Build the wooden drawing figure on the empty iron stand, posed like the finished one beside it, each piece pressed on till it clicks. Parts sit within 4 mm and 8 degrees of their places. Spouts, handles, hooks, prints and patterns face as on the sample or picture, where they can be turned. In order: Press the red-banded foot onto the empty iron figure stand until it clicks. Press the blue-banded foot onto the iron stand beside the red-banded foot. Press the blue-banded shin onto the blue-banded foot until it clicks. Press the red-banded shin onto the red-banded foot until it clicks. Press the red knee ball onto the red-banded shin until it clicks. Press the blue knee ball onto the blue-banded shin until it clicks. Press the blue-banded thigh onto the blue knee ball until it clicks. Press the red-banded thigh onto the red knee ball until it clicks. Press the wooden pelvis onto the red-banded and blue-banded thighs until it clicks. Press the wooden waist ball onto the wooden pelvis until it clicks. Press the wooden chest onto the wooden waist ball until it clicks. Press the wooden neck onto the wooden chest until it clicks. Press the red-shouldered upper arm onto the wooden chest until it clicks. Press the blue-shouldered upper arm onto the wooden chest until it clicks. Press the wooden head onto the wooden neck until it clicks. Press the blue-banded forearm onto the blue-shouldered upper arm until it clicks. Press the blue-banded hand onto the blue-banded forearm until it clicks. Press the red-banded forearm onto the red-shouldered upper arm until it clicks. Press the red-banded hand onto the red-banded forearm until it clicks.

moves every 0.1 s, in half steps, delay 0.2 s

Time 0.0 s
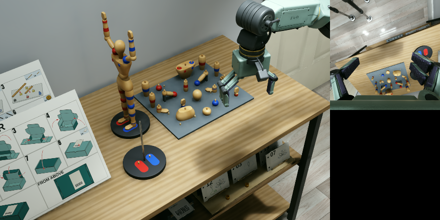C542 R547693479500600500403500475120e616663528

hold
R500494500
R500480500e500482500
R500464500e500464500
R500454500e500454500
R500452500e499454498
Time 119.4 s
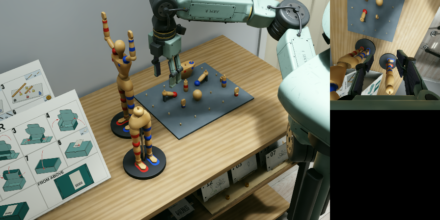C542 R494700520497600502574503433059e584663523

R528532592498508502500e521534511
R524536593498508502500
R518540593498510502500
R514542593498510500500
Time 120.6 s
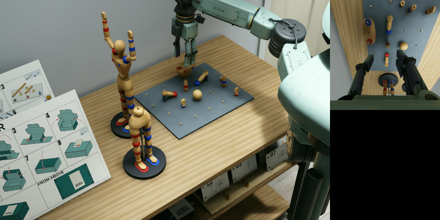C542 R506727581494600495561500420059e578682529

R503538546502504502500
R500532528
R499522516502502500500
hold
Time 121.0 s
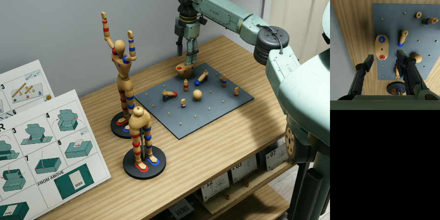C542 R508737594492599494558500418059e569687528

R498500500500500500500
hold
hold
R498516500
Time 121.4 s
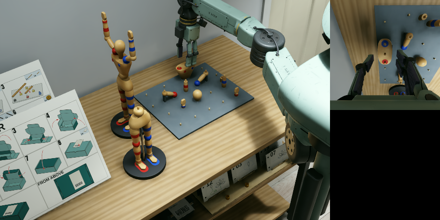C542 R508739595492599494557500418059e568687528

R498532500500498500500
R498542500
R500540500
R500534500
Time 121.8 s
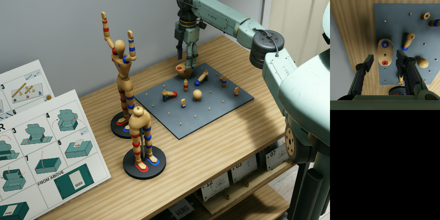C542 R507744595492599494558500419059e568690529

R500524500
hold
hold
R500500500
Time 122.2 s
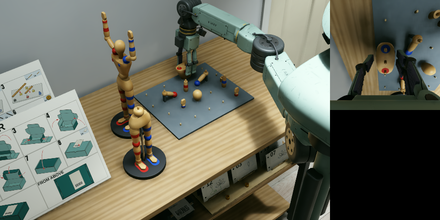C542 R507750595492599494558500419059e569693529

hold
R500500500500500500460
R500500500500500500460
R500500500500500500460
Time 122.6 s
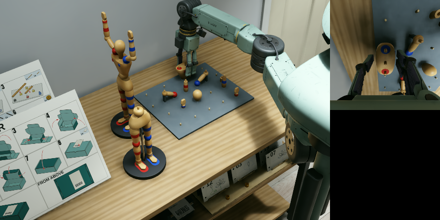C542 R507750595492599494558500419057e569693529

R500500500500500500460
R500500500500500500460
R500500500500500500490
R500498500500500500490
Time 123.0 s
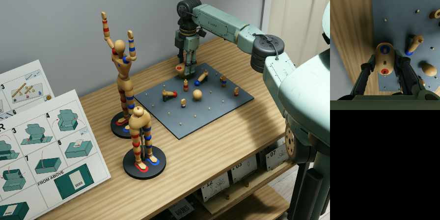C542 R507750595492599494558500419042e569693529

R500480500500500502490
R500458496
R499436482502498500500
R496426464502498500500
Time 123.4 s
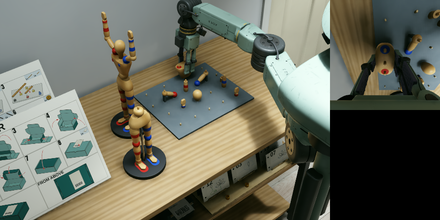C542 R507745595491599494558500419041e570691529

R490426440502498502500
R487430421
R486436411
R486438407
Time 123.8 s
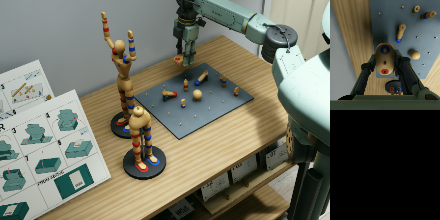C542 R505730583490599497559503420041e580683529

R486442405498498502500
R486442407e526480494
R484442405e518478493
R484442405496500500500
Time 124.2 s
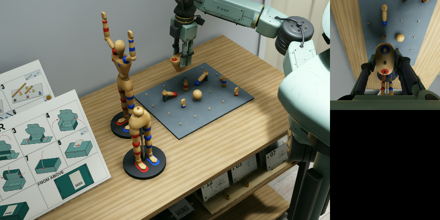C542 R502715560489599497560504420041e589676527

R484440405
R484440409
R482438409
R480436409496498500500
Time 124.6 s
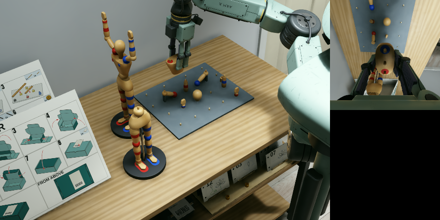C542 R499704542489599496560503420041e590669525

R474438409
R468442408
R458450406
R450458407e443470487
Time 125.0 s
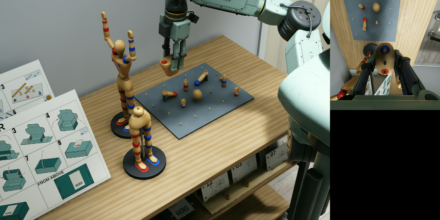C542 R494691522489599495560502420041e586660522

R442468409498500498500
R438478410
R436486410498498498500
R437490414
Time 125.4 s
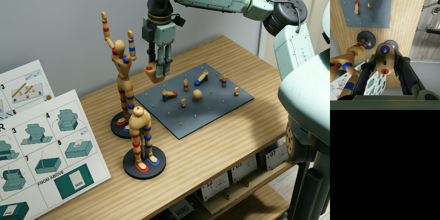C542 R482684502491599494560501420041e572653518

R441496425
R450502435500500500500e440494478
R463510454
R476514471
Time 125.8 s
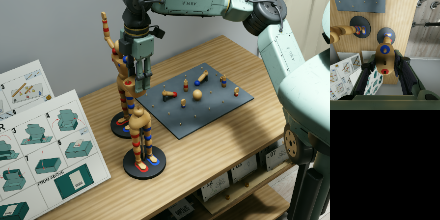C542 R469683485492599493561500421041e557650513

R489508489
hold
R500500500
hold
